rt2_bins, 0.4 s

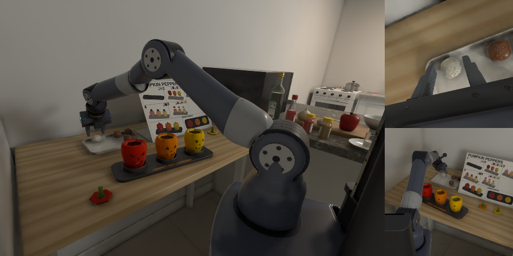R 786 -162 914, 45 -29 -85, -54 -84 1, 49. Base. Camera 116 431 1237, 32 -89 -33, -93 -35 5

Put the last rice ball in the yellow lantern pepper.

0 131 126 122 128 128 128 141 128 128 128
